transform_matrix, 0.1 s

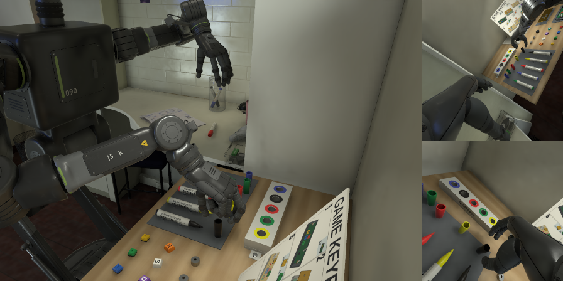R 551 -78 65, 2 0 -100, 97 23 2, 45, tips 15 16 124, 24 77 125, 6 77 125, -10 40 67, -21 39 60. L 336 274 266, 0 -1 -100, -91 42 -1, 96, tips 15 12 123, 21 -106 124, 4 -106 125, -13 -107 122, -28 -104 102. Base. Camera 778 -550 513, -42 79 -45, 88 47 1
right matrix: -0.231 0.973 0.016 0.551 0.973 0.231 0.001 -0.078 -0.002 0.016 -1.000 0.065; gripper: 0.045; thumb: 0.015 0.016 0.124; index: 0.024 0.077 0.125; middle: 0.006 0.077 0.125; ring: -0.010 0.040 0.067; little: -0.021 0.039 0.060
left matrix: -0.421 -0.907 0.003 0.336 -0.907 0.421 -0.007 0.274 0.005 -0.005 -1.000 0.266; gripper: 0.096; thumb: 0.015 0.012 0.123; index: 0.021 -0.106 0.124; middle: 0.004 -0.106 0.125; ring: -0.013 -0.107 0.122; little: -0.028 -0.104 0.102
base: 0.000 0.000 0.000

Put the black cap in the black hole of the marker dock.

right matrix: -0.231 0.973 0.017 0.552 0.973 0.231 0.002 -0.078 -0.002 0.017 -1.000 0.060; gripper: 0.040; thumb: 0.015 0.021 0.124; index: 0.024 0.073 0.125; middle: 0.006 0.073 0.125; ring: -0.010 0.041 0.066; little: -0.021 0.039 0.059
left matrix: -0.421 -0.907 0.003 0.336 -0.907 0.421 -0.006 0.274 0.004 -0.005 -1.000 0.266
